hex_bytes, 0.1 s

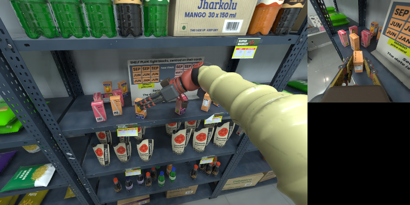R -43 307 488, -76 58 29, 35 0 94, 35. Base. Head -10 32. Camera 396, 0 53 85, 100 0 0

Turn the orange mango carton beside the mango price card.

8027FA7FF800800800A3B800800800800800
